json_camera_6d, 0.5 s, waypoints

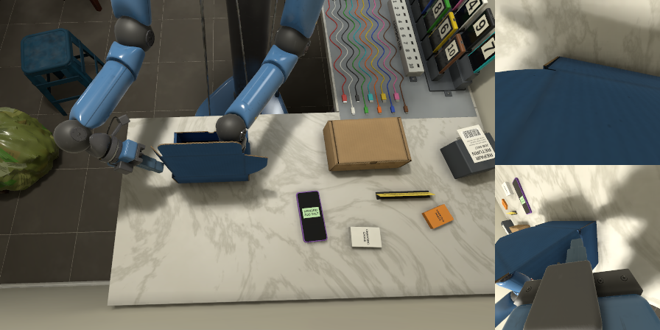R -256 6 774, 64 32 70, -77 24 59, 0. L -36 13 879, 3 47 88, -100 5 0, 0. Base. Camera 857, -1 -31 -95
{"right": {"position": [-0.256, 0.006, 0.774], "rotation": [-0.021, 0.916, -0.401, -0.769, 0.242, 0.592], "gripper": 0.000}, "left": {"position": [-0.036, 0.013, 0.879], "rotation": [0.046, 0.883, -0.466, -0.999, 0.053, 0.001], "gripper": 0.000}, "base": [0.000, 0.000, 0.000]}

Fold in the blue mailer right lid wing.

{"right": {"position": [-0.198, -0.006, 0.785], "rotation": [-0.168, 0.750, -0.640, -0.859, 0.207, 0.468], "gripper": 0.000}, "left": {"position": [-0.038, 0.018, 0.891], "rotation": [0.051, 0.884, -0.466, -0.999, 0.052, -0.010], "gripper": 0.003}, "base": [0.000, 0.000, -0.001]}
